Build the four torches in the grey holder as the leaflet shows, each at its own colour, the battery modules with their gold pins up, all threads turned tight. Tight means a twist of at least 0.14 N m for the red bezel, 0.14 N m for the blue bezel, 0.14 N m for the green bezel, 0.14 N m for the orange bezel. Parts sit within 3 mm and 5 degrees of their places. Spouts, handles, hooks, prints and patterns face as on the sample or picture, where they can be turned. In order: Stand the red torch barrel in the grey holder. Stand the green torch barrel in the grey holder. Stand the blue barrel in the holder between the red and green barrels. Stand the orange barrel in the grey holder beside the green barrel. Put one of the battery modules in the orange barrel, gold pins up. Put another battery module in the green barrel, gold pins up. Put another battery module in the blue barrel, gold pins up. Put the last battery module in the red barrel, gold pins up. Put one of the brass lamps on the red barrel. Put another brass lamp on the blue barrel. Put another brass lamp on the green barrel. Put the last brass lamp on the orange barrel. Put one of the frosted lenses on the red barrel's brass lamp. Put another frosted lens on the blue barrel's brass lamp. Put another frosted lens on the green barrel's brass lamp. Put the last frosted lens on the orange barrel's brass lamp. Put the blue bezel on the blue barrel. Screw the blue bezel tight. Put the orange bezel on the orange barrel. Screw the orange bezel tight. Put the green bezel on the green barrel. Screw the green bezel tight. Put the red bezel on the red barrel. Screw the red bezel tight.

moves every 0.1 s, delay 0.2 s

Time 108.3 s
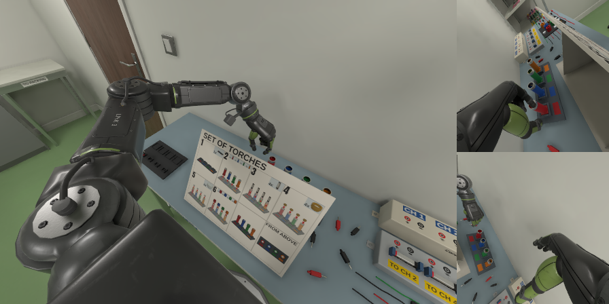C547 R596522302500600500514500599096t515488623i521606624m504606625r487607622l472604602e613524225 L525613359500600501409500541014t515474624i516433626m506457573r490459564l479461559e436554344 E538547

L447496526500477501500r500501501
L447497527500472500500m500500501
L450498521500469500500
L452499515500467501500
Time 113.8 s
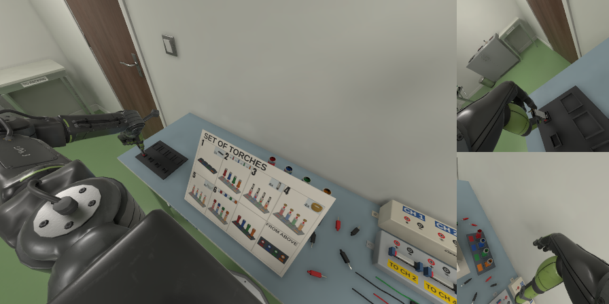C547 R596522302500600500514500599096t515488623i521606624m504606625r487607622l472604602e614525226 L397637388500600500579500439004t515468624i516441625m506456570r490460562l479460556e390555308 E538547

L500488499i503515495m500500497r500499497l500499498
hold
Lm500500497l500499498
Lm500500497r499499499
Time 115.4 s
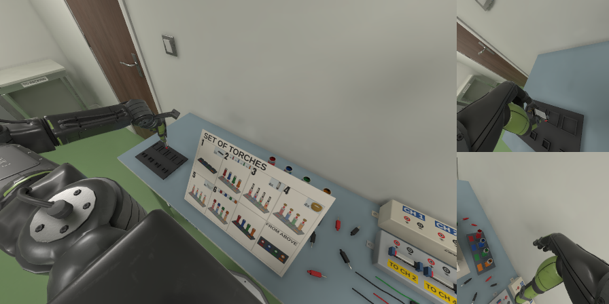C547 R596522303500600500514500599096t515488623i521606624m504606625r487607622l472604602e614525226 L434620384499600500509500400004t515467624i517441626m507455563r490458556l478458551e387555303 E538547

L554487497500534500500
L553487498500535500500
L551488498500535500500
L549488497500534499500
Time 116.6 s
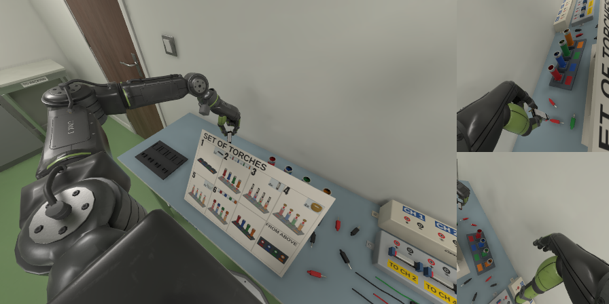C547 R596522302500600500514500599096t515488623i521606624m504606625r487607622l472604602e614524225 L503606374501600501400501491004t516468624i517441626m507455563r490457556l478458551e415552334 E538547

L554498476500530499500
L553500479500529499500
L548503482501526499500e559503511
L534507486501519499500e544504505
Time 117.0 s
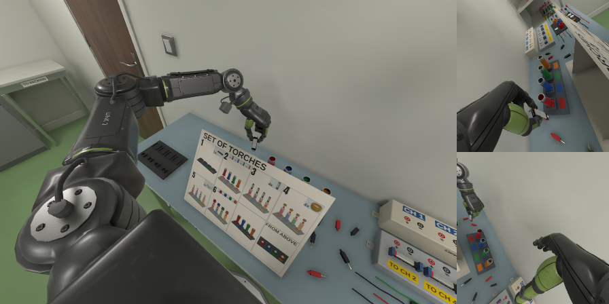C547 R596522302500600500514500599096t515488623i521606624m504606625r487607622l472604602e613524226 L527605363501600501408501538004t516468624i517441626m507455563r490457556l478458551e437553344 E538547

L518508492501511500500
L506506496500504500500
hold
hold
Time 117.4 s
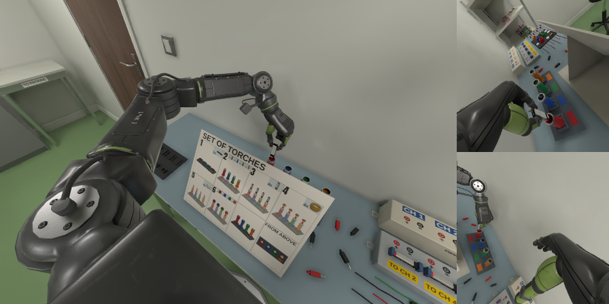C547 R596522302500600500514500599096t515488623i521606624m504606625r487607622l472604602e613524225 L542608357502600501423501564004t516468624i517441626m507455563r490457556l478458551e455554347 E538547

hold
hold
hold
L499499499
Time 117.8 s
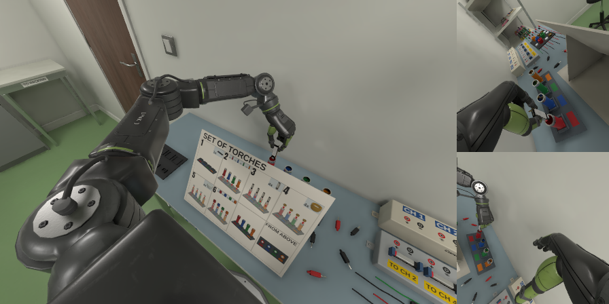C547 R596522302500600500514500599096t515488623i521606624m504606625r487607622l472604602e613524225 L543608357502600500423502564004t516468624i517441626m507455563r490457556l478458551e456555347 E538547

hold
hold
L499499499
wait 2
L499500500501502500500
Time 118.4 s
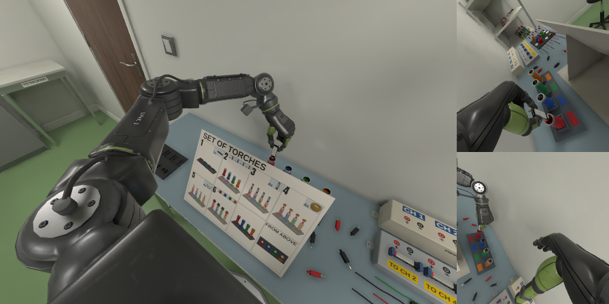C547 R596522302500600500514500599096t515488623i521606624m504606625r487607622l472604602e613524225 L543608357502600500423501564004t516468624i517441626m507455563r490457556l478458551e456555347 E538547

L498501500501504500500
hold
hold
L499499499
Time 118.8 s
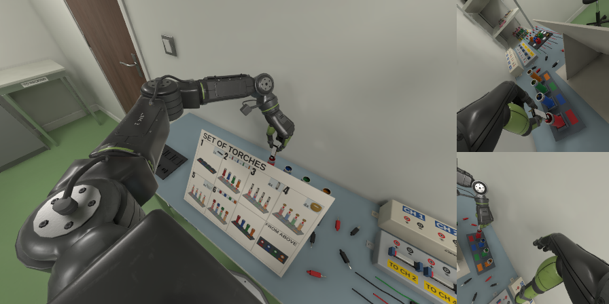C547 R596522302500600500514500599096t515488623i521606624m504606625r487607622l472604602e613524225 L542609357502600501425501566004t516468624i517441626m507455563r490457556l478458551e457555347 E538547

hold
L499500499
L500503499
L500506499
L500505498t503486495i501515494
hold
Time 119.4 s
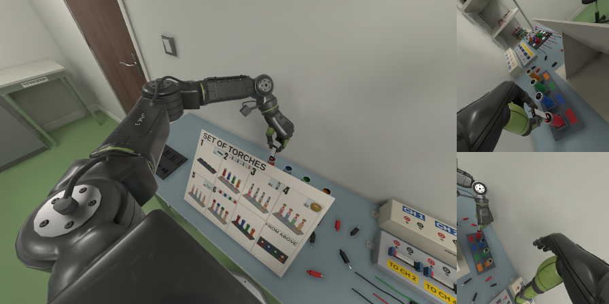C547 R596522302500600500514500599096t515488623i521606624m504606625r487607622l472604602e613524225 L542610358502600501425501567004t516468624i517441626m507455563r490457556l478458551e457556347 E538547

hold
hold
L499501499500502500500
L499506499501504500500
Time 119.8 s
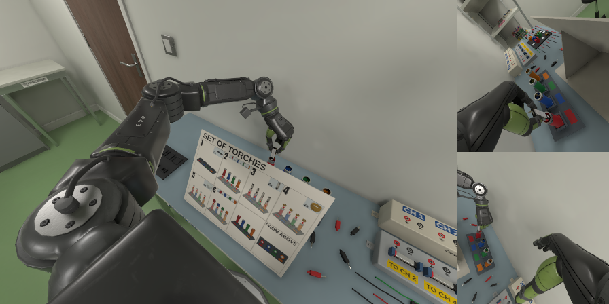C547 R596522302500600500514500599096t515488623i521606624m504606625r487607622l472604602e613524225 L542612357502600501425501567004t518468624i516442625m507455563r490457556l478458551e457557347 E538547

L500513499501504500500
L500518499t500485496
L499521498500500500500
L499516498
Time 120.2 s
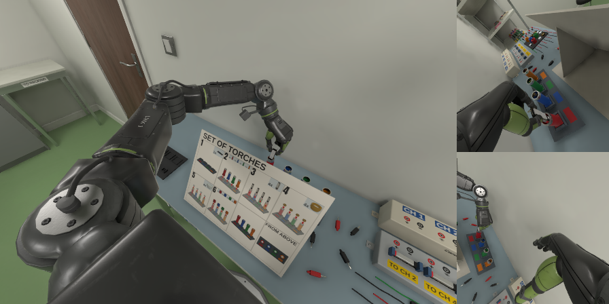C547 R596522302500600500514500599096t515488623i521606624m504606625r487607622l472604602e613524226 L543616358502600502429500570004t518468624i516441625m507455563r490457556l478458551e458558347 E538547

L499508499
hold
L500499499
Lt499485495
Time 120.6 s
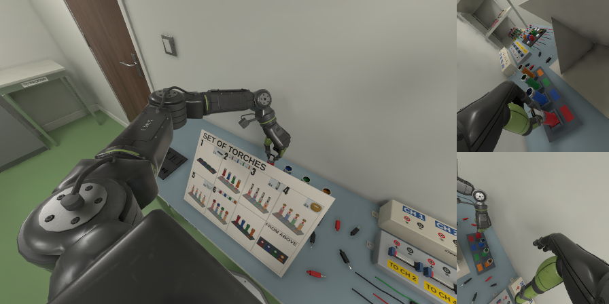C547 R596522302500600500514500599096t515488623i521606624m504606625r487607622l472604602e613524225 L542622357503600502428501570004t518468624i516441625m507455563r490457556l478458551e458562346 E538547

Lt499489496i502511496
Lt500496499i501504499
Lt501501500i500499500
Lt501503500i500497500
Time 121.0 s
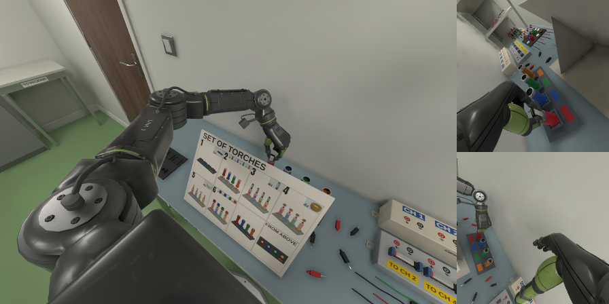C547 R596522302500600500514500599096t515488623i521606624m504606625r487607622l472604602e613524225 L542622357503600502428501570005t517468624i516441625m507455563r490457556l478458551e458562347 E538547

L499497499t500504500i499496500
L499489500500496500500e499493501
L500479502500491501500t499501500i499496500m500500502r500501502l500501502e495486501
L500469506499482501500t499500500m500503504r501503504l500501503e489481501
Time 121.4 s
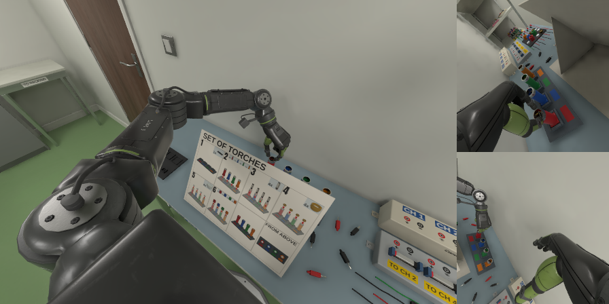C547 R596522302500600500514500599096t515488623i521606624m504606625r487607622l472604602e613524225 L542621357503600502428501569011t518472624i515438625m507455563r490457556l478458551e458562346 E538547

L500463510499474501500t498500500i500498500m500501507r500502506l501502506
L499460512499470501500m500500504r500501503l501501504
L499464511499471500500m500500502r500500502l500500503
L500473508499478500500t499500500m500500502r500500502l500500502
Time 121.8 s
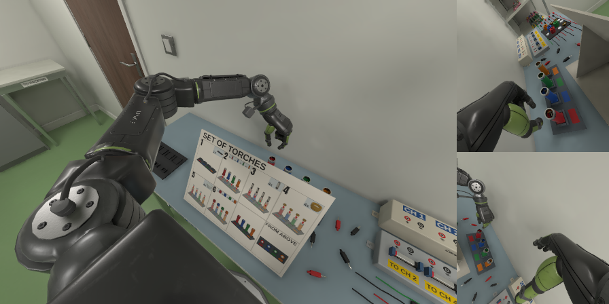C547 R596521302500600500514500599096t515488623i521606624m504606625r487607622l472604602e613524226 L542607361500600501410500544012t516473624i515434625m507457569r490460561l478460556e453554347 E538547

L501481505499485500500r500501503
L500490502500493500500m500500502r500500502
L500496500500498500500m500500502r500500502l500500501
Lm499500502
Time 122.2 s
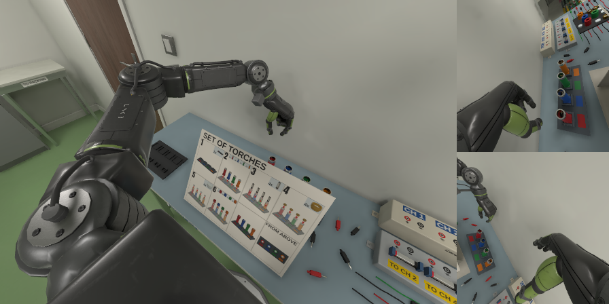C547 R596521302500600500514500599096t515488623i521606624m504606625r487607622l472604602e613524226 L543597365500600500401500515012t515473624i515434625m507457571r490460564l478460558e448547346 E538547

Lm499500502
Lm500499502l501501501
hold
L499499498
hold
L500499498
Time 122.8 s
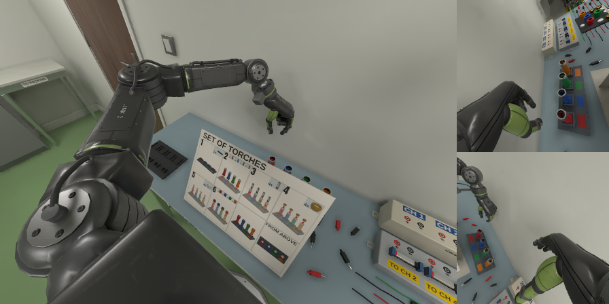C547 R596522302500600500514500599096t515488623i521606624m504606625r487607622l472604602e613524226 L543597365500600500401500515013t515473624i515434625m506457574r490460566l479461560e448547346 E538547

hold
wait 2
B500502504
B499508516
B497517532
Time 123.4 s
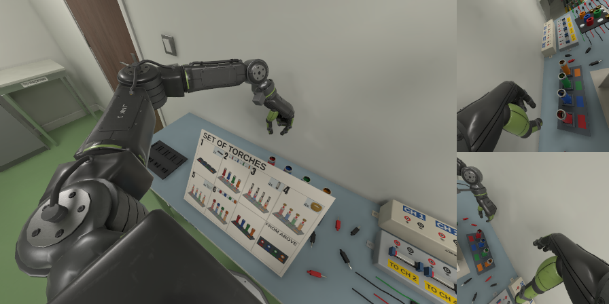C547 R596521302500600500514500599096t515488623i521606624m504606625r487607622l472604602e613524226 L543597365500600500401500515013t515473624i515434625m507456574r490460566l479461560e448547346 E538547

B495526547
B494532559
B494535565
L498499499 B493536567
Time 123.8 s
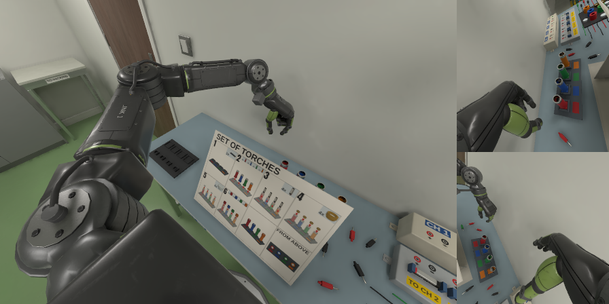C547 R595522302499600500514500599096t515488623i521606624m504606625r487607622l472604602e610524227 L541597365499600500401499515013t515473624i515434625m507456574r490460566l479461560e445547347 E538547

B493534564
B494529557
B496523545
B497515529
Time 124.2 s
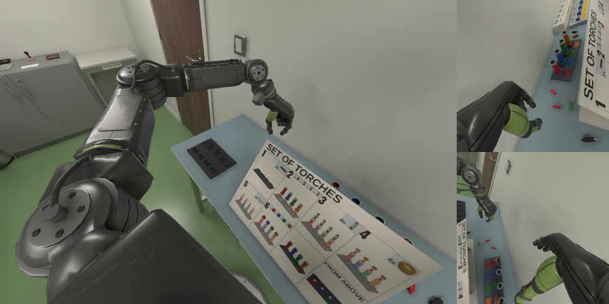C548 R596521302500600500514500599096t515488623i521606624m504606625r487607622l472604602e614524224 L543597364500600499401500515013t515473624i515434625m507456574r490460566l479461560e448546345 E538547

B499506513
hold
hold
hold
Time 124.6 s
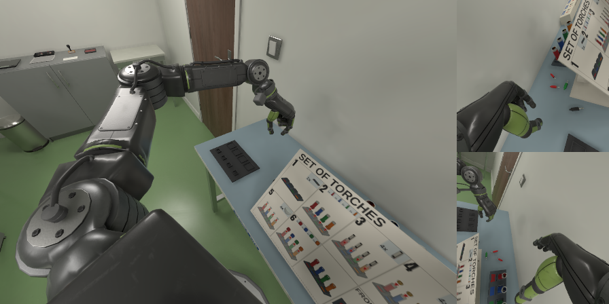C548 R597521302501600500514500599096t515488623i521606624m504606625r487607622l472604602e615524224 L544597364501600499401501515013t515473624i515434625m507456574r490460566l479461560e450546345 E538547

hold
hold
hold
hold
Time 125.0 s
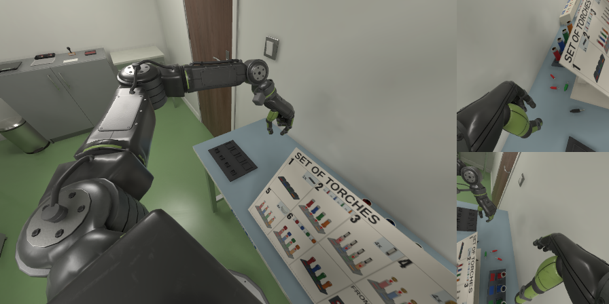C547 R596522302500600500514500599096t515488623i521606624m504606625r487607622l472604602e612524226 L542597365500600500401500515013t515473624i515434625m507456574r490460566l479461560e447547347 E538547

hold
hold
hold
Re499493494
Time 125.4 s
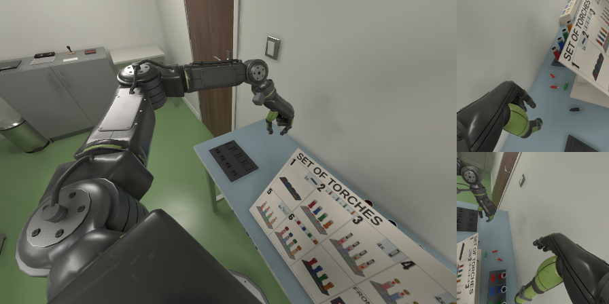C547 R596521302500600500514500599096t515488623i521606624m504606625r487607622l472604602e613524226 L543597365500600500401500515013t515473624i515434625m507456574r490460566l479461560e448547346 E538547

Re498485486
Re497482483
Re496482484
Re495482485
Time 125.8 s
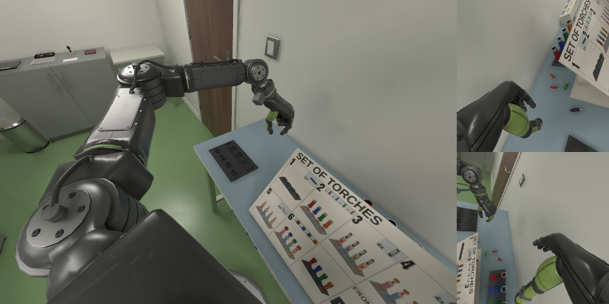C547 R596521302500600500514500599096t515488623i521606624m504606625r487607622l472604602e612521222 L542597365500600500401500515013t515473624i515434625m507456574r490460566l479461560e448547346 E538547

R500500498e493481485
Re492482487
Re491482488
Re490481489
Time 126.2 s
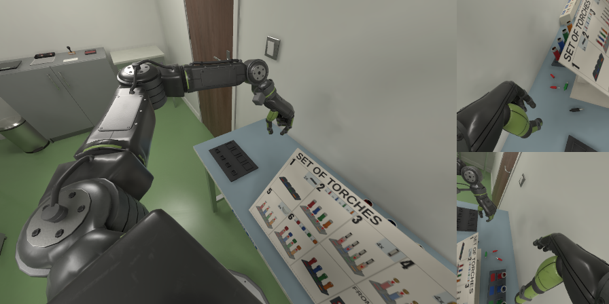C547 R596521302501600500514500599096t515488623i521606624m504606625r487607622l472604602e610512215 L543597365500600500401500515013t515473624i515434625m507456574r490460566l479461560e448547346 E538547

R499499499500500501500e488481490
Re487482491
Re486483492
R500499498e487485493
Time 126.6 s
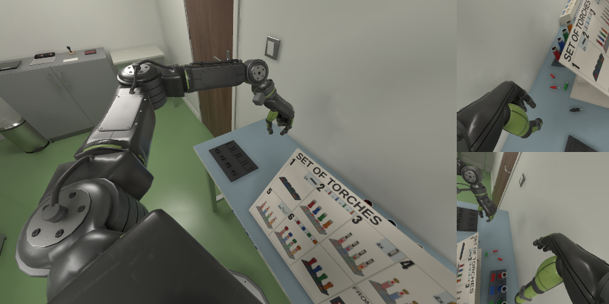C547 R596522302500600500514500599096t515488623i521606624m504606625r487607622l472604602e606504209 L543597365500600500401500515013t515473624i515434625m507456574r490460566l479461560e448547346 E538547

Re493492497
hold
hold
hold
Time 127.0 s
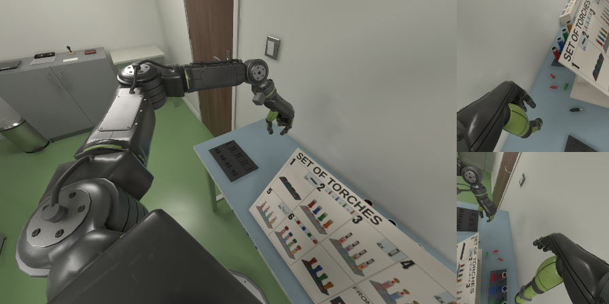C547 R596521302500600500514500599096t515488623i521606624m504606625r487607622l472604602e601498206 L543597365500600500401500515013t515473624i515434625m507456574r490460566l479461560e448547346 E538547

hold
E495500
E479500
E454499
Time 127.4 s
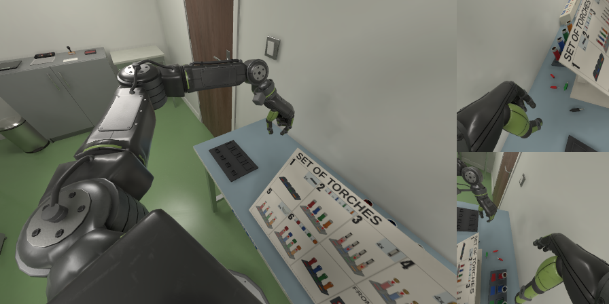C547 R596521302500600500514500599096t515488623i521606624m504606625r487607622l472604602e601498206 L542597365500600500401500515013t515473624i515434625m507456574r490460566l479461560e448547346 E538547

E424498
E395497
E371496
E352495
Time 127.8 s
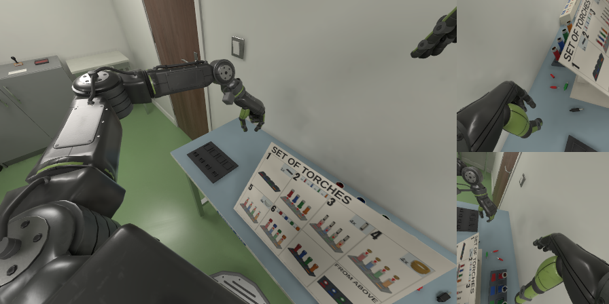C547 R578521322500600500492500600096t515488623i521606624m504606625r487607622l472604602e604498229 L512597371500600500400500493013t515473624i515434625m507456574r490460566l479461560e424547333 E525547

E341495
E337495
E341495
E353495
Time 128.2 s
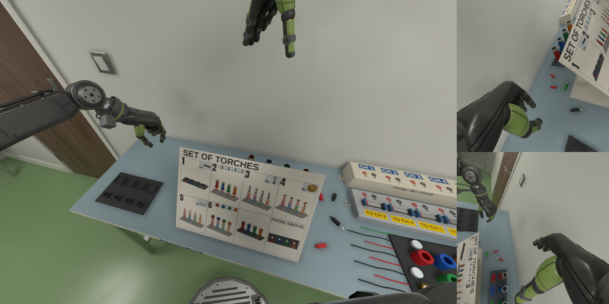C546 R507522351500600500434500575096t515488623i521606624m504606625r487607622l472604602e583499292 L425597351500600500424500435013t515473624i515434625m507456574r490460566l479461560e378547268 E489545

E372496
E396497
E427498
E458499
